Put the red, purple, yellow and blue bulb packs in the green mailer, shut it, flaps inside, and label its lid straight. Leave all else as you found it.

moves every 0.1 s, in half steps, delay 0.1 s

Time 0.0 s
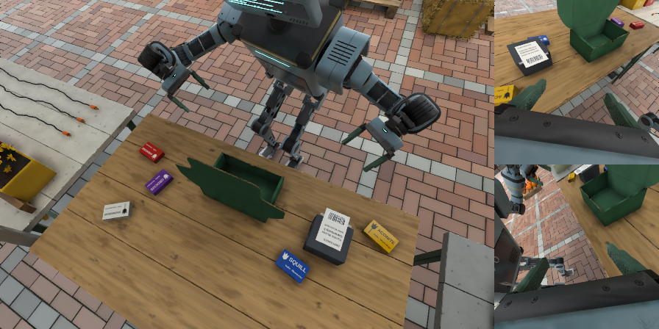C561 R445664414570558459440518422110e408679499 L578669349426559468467510594110e648693412

hold
R507492507
R518478519
R528462534
R537452545
R536454543
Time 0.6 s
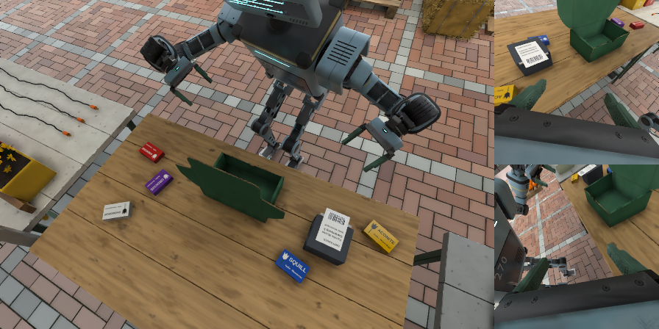C561 R449659419570558458439518423110e407677501 L578669349426559468467510594110e648693412

R529464533
R518478519
R508492509
hold
hold
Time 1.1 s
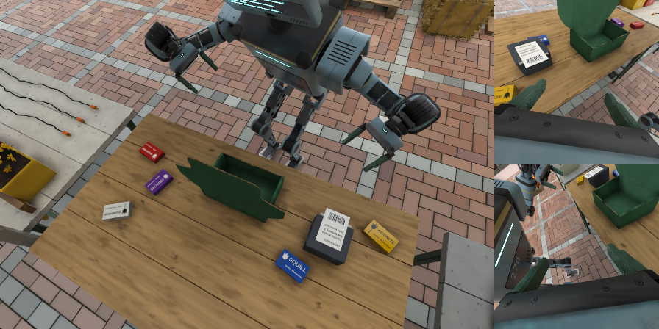C561 R455652426570558459439518423110e406674503 L578669349426559468467510594110e648693412

hold
R500494500 L500496500
R500482500e502482499 L500484500e497490495
R500468500e503466501 L500468500e494478494
R500456500498500501500e504454502 L500456500498500501500e496466493
R500448500e502450499 L500446500e497460488
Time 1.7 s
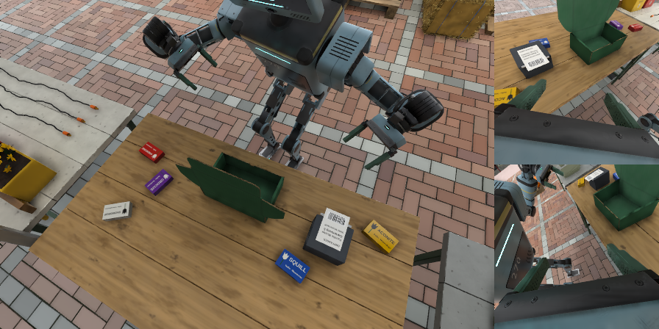C561 R455647426570558459440518422110e406670503 L578664349425558468467510594110e648690411

R501444502e502448496 L500444500e497458485
R501450502e503452501 L500452500e499460491
R500460500e504456502 L500460500e498464497
R500460500e505456504 L500458500e498462497
R500454500e504452502 L500454500e497460495
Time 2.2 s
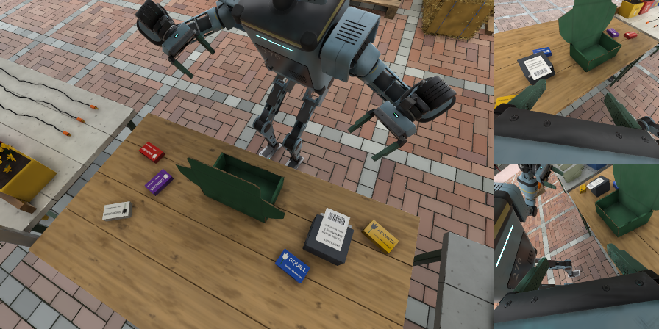C561 R455633426570558458440518422110e407657503 L578651349425558468467510594110e647680409

R500454500e505452504 L500456500e498460497
R500460500e506452506 L500458500e498460497
R499468498e507458510 L500468500e497464502
R497482499e507470510 L499482498502500499500e494476506
R499498498502500499500e504488507
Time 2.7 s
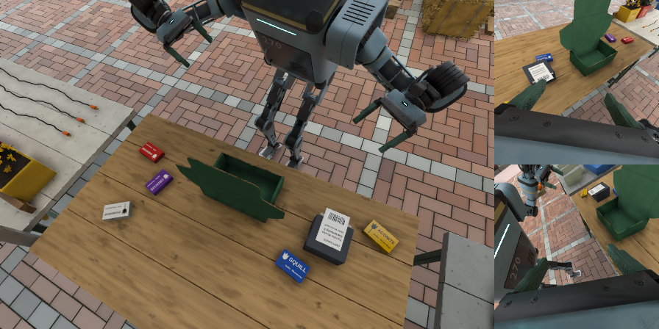C561 R455623426570558458440517422110e408645504 L578640349425558468467510594110e646669408

hold
L500502500
hold
hold
B502501501
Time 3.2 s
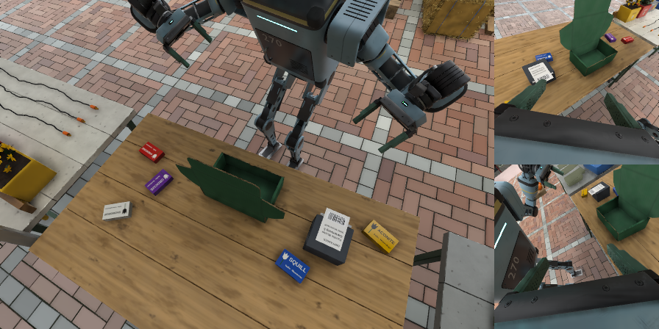C561 R455623426571558459440518422110e409643505 L578641349426559468467510594110e646668409

B509505507
B521511518
B535518529
R498502489 L499504491 B545523536
B551527541
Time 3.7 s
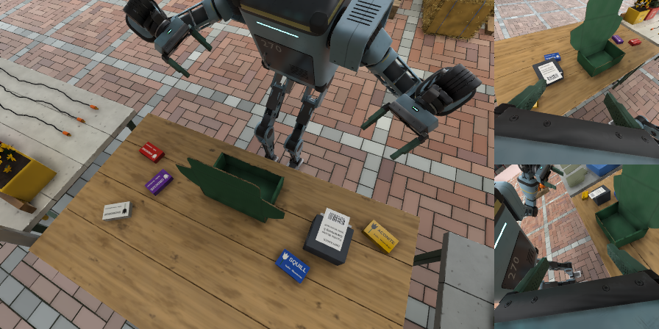C561 R457623409573558463444518419110e406643490 L584640340428559463461510592110e648668405

B552528543
B549526541
B543523536
B534518528
B521511518
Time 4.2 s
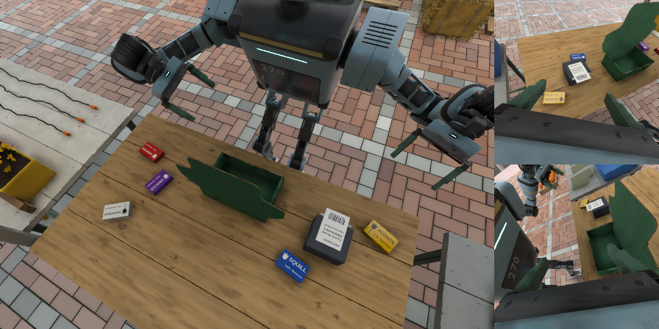C561 R464623367578558475457519412110e403643439 L600641318434559453449510585110e654668391

hold
hold
hold
hold
hold
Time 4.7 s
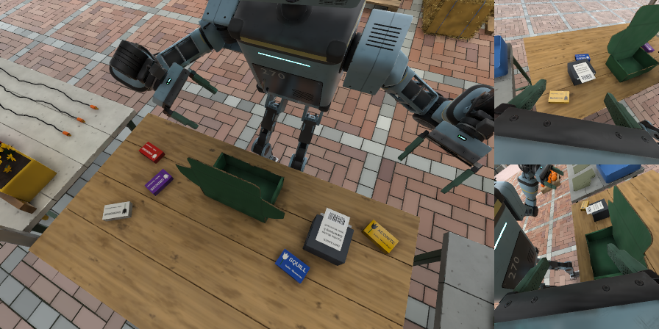C561 R466623363578558476459518411110e403643429 L603640316435559452447510584110e656668389

hold
hold
R498502501500502500466 L500500500500498500466
R487516494501512502500 L497512492503488501500
R472532490503524505500 L497524485506478501500
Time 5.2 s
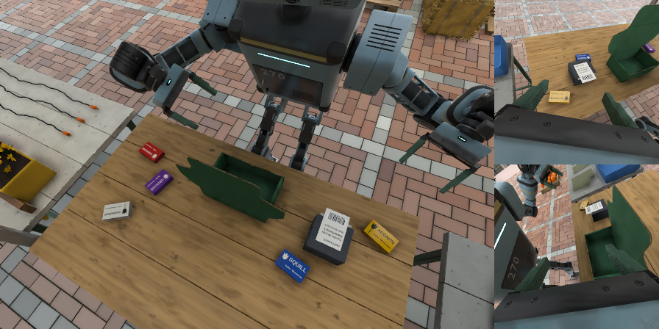C561 R466624362578558475457518411099e403643430 L603641315436559451445510583095e656668389

R454550485506540506500 L494536477508464502500
R441566479507552507500 L494546470510450501500
R430578477508560509500 L493554468513444501500
R425580478507564510500 L495558467513442501500
R425582478507564510500 L494558466514440503500
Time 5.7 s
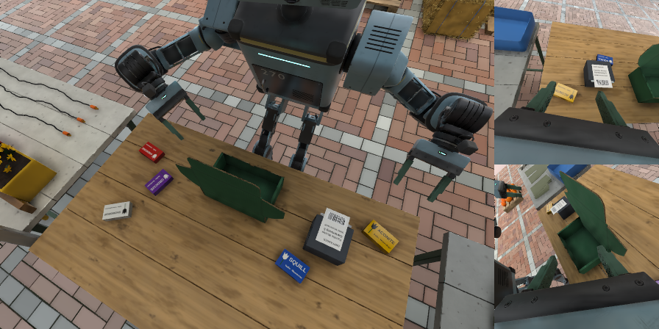C561 R451640357556565449423519439076e399646445 L602653308458564435417502555076e655670393

R423580479508564509500 L495558467514438503500
R422580480508564509500 L495560467513438501500
R421582483508564512500 L496560469513440501500
R422582484508564512500 L496558469514440503500
R421580486508564509500 L493560471514440503500e486476418
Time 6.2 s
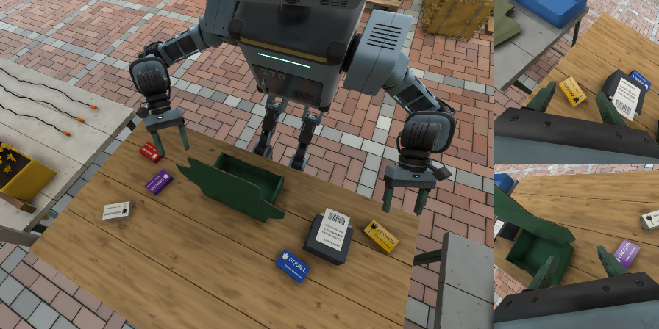C561 R430662352514572432401513494076e398648458 L600669299496572431400497502076e654668383

R422578487508564509500 L492560474514440503500e479472415
R423578489508562509500 L493560476514442503500e464486421
R428574490507560510500 L493556478513446501500e455498429
R435570493507556510500 L489554481513450501500e452504438
R449554496506544508500 L490540485510460501500e462502453
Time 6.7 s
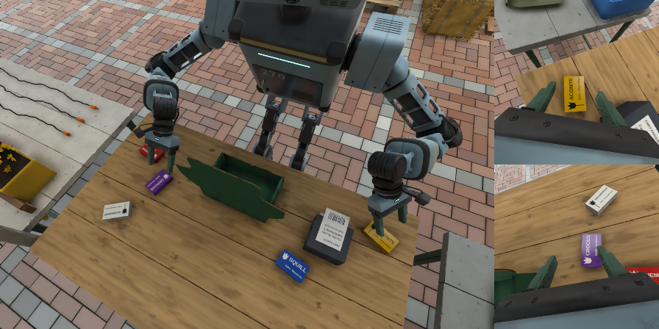C561 R410683349471576442413504549076e403657454 L599684292529579447413498450076e647664362

R464536497505530504500 L493528490506474501500e474498469
R483520499504516502500 L498516497504486502500e490498485
R493506500501506502500
hold
hold
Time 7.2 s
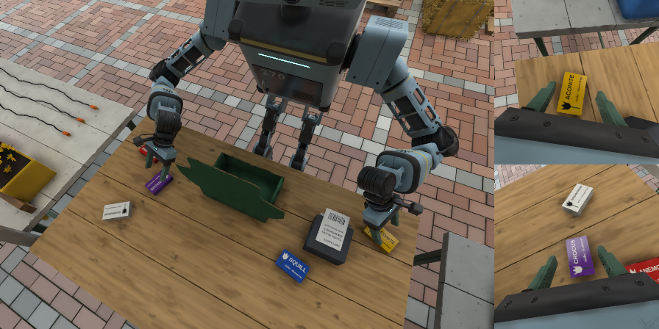C561 R404690348458577451424500565076e406662448 L599690290537582456424500435076e641664354

L506518494e510490501
L514536488e516480502
R502498499 L519546485e520476501
L519546485500500500500e516476499
L517544486500498500500e512480497
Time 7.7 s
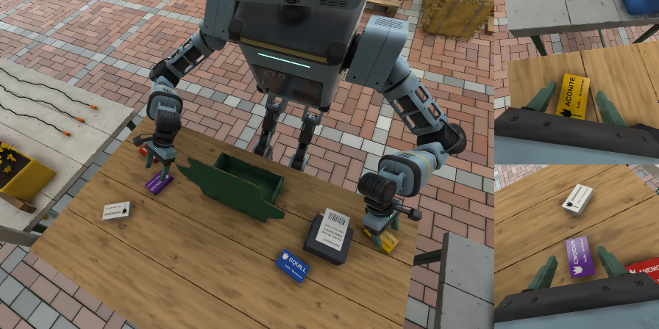C561 R404690348458577451424500565076e406662448 L602697288537582456424500435076e644661355

L513536487e509482496
L507522493e505488497
hold
hold
hold
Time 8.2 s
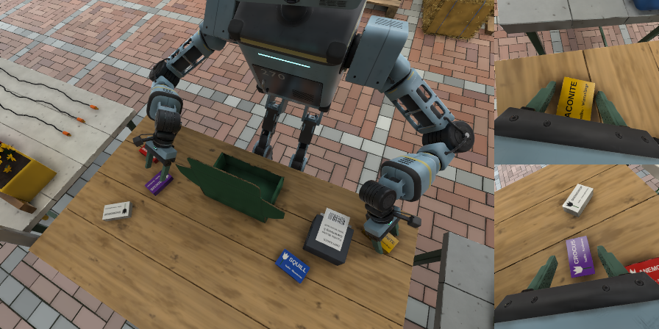C561 R404689348458577451424500565076e406662448 L604703286538582457425500434076e646657354

L500500500500500500477
hold
hold
hold
L498488501
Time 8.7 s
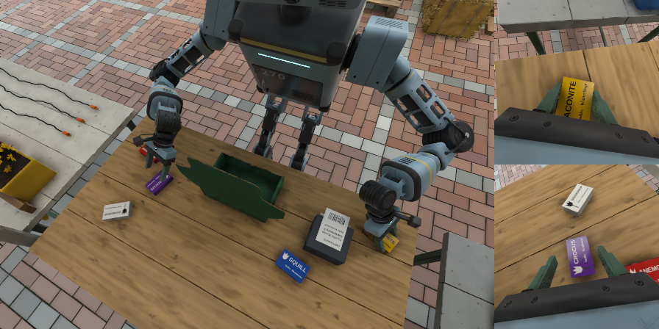C561 R404689348458577451424500565076e406662448 L604703286538582457425500434056e646657354

L498466501500500500496
L487442506500506500500e507470488
L468424521500514500500e507460481
L447418535500520500500e501460476
L425426550500528500500e491466472
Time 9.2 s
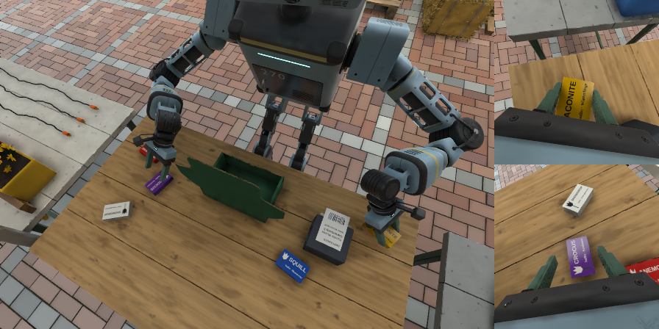C561 R404690348458577451424500565076e406662448 L599690289535582454420500440055e647651352

L410436555500532500500e479476466
L403446557500534500500e464482457
L396458553502534499500e448484448
L388470548500532500500e432484442
L381482541500532500500e420482438
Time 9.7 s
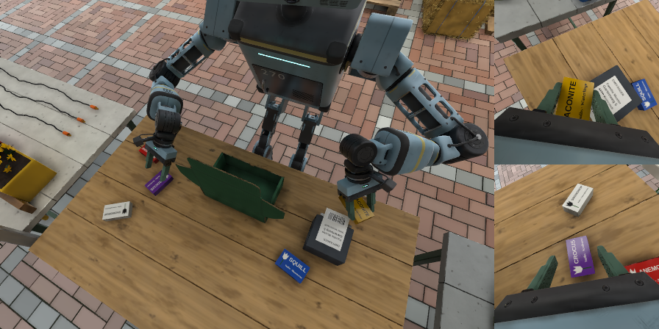C561 R404689348458577451424500565076e406662448 L574675303520582446406500466055e640645342

L380496537500530500500e411478439
L378502533500528500500e403468442
L380504532501528502500e402460450
L378506533503528501500e395448454
L381506534500526500500e392446464
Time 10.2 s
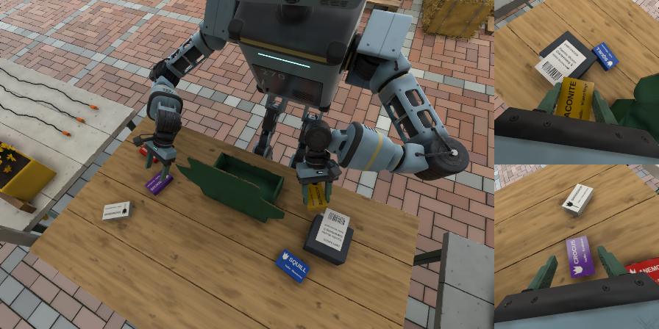C561 R404689348458577451424500565076e406662448 L541675312505582443400500492055e615638326

L380506532500528500500e388448476
L380506532500528500500e391470488
L380506532500528500500e400494497
L379506535501528502500e401504506
L379506535501528502500e402504512
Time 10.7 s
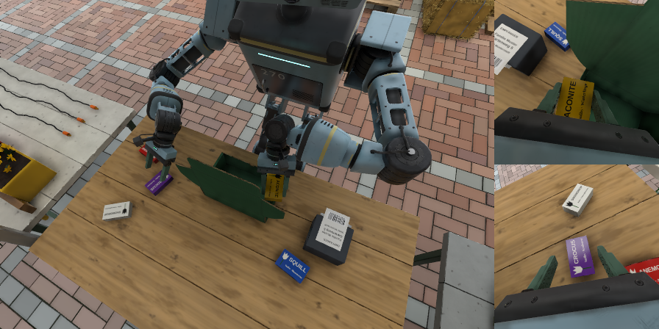C561 R404689348458577451424500565076e406662448 L509677320491582443401501517055e586628320

L378506533500528500500e404504518
L382504533500526500500e412506523
L391504532498524501500e418500525
L410504527499522503500
L433502518501516502500
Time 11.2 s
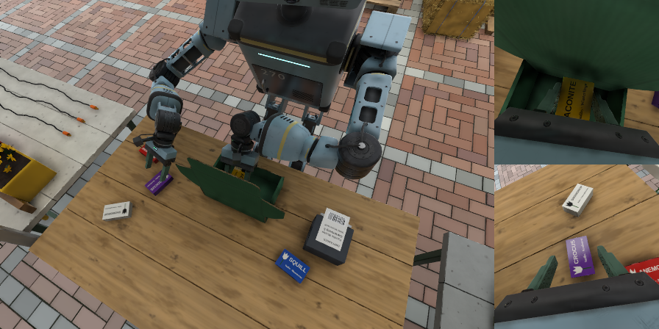C561 R404690348458577451424500565076e406662448 L478679329478582447408501539055e561629325

L461502509501510502500
L483502504
hold
hold
R494520494 L499522498
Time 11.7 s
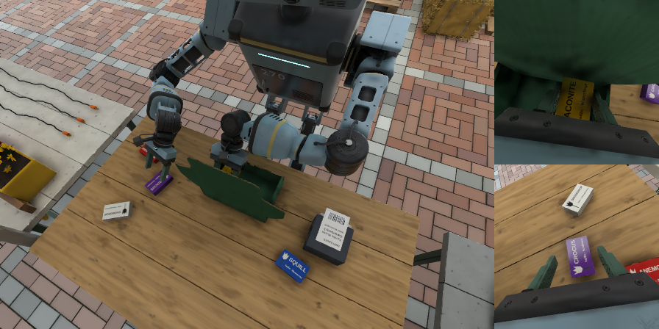C561 R404689348458577451424500565076e406662448 L470679331474582449411500545055e554629328

R487540487 L494544499500498500500
R483554485 L496564501
R482554483 L498568501
R484550484 L501568502
R487540487 L500560500
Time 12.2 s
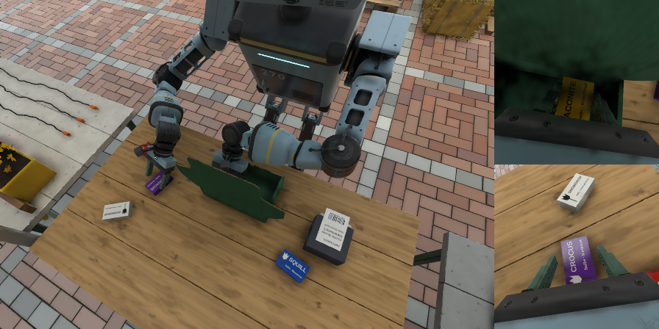C561 R400701344459577451424500565076e408665448 L470693331475582449410500544055e553636330

R493524493 L500548500
L500532500
L500516500
hold
hold
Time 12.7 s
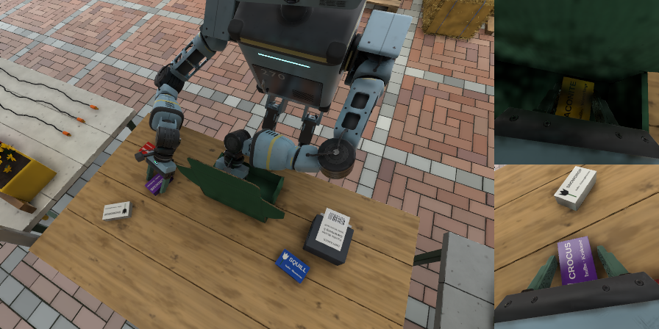C561 R399705343458577451424500564076e409667447 L470703331475582448410500544055e553642331

hold
hold
R500500500500500500477 L500498500500500500521
hold
hold
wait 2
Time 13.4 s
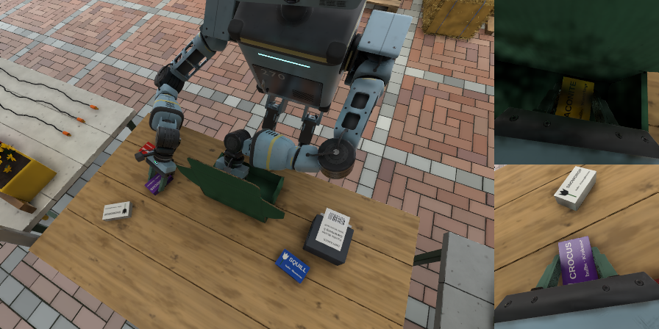C561 R399705343458577451424500564055e409667447 L470702331475582449410500544057e553642331

R500500500500500500496
R500496500 L500498500
R501478502 L500476500
R504452502 L501450502e501466490
R523428509500498500500 L506420501
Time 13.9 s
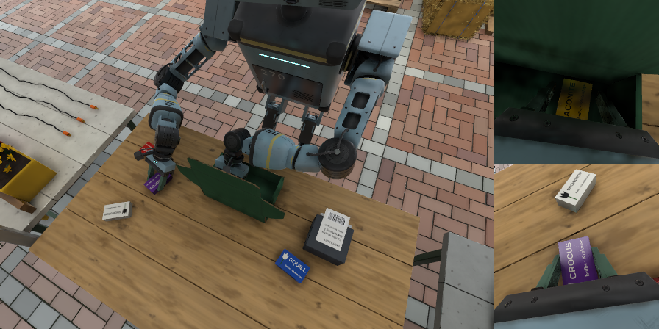C561 R399702343458577451424500564055e409666447 L470699331475582449410500544076e553641331

R544412519500496500500 L519402499
R566412531500494500500 L554410502503502498500
R580418538500492500500 L591430507505504497500
R590424538500492500500 L613446507505504497500
R595428535502490499500e498484475 L619458505507504496500e601470471
